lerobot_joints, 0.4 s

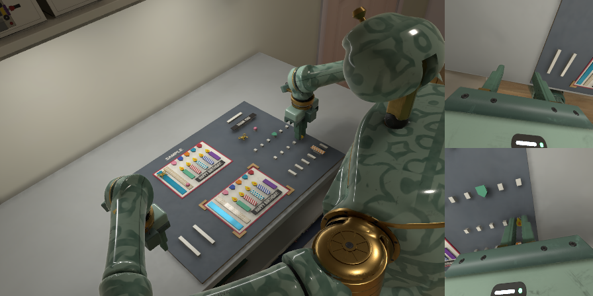R joints 42 71 -46 121 105 -107 93, 390 -353 28, 0 0 -100, -27 -96 0, 12. L joints 96 53 -90 104 121 -106 69, 494 270 109, 0 0 -100, -26 -96 0, 60. Torso joints 284. Base. Camera 35 591 893, 43 -60 -67, -85 -51 -8
{"right_j1.pos": 42.2, "right_j2.pos": 71.4, "right_j3.pos": -45.6, "right_j4.pos": 121.4, "right_j5.pos": 104.6, "right_j6.pos": -107.2, "right_j7.pos": 93.1, "right_grip.pos": 11, "left_j1.pos": 96.2, "left_j2.pos": 53.4, "left_j3.pos": -90.1, "left_j4.pos": 104.2, "left_j5.pos": 121.1, "left_j6.pos": -106.2, "left_j7.pos": 69.2, "left_grip.pos": 54, "t1.pos": 284.3, "forward.pos": 0.0, "left.pos": 0.0, "turn_left.pos": 0.0}

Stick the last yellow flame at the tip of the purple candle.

{"right_j1.pos": 43.3, "right_j2.pos": 71.7, "right_j3.pos": -45.6, "right_j4.pos": 122.0, "right_j5.pos": 106.1, "right_j6.pos": -108.4, "right_j7.pos": 94.1, "right_grip.pos": 11, "left_j1.pos": 96.2, "left_j2.pos": 53.4, "left_j3.pos": -90.1, "left_j4.pos": 104.2, "left_j5.pos": 121.1, "left_j6.pos": -106.2, "left_j7.pos": 69.2, "left_grip.pos": 54, "t1.pos": 284.3, "forward.pos": 0.1, "left.pos": 0.1, "turn_left.pos": 0.0}
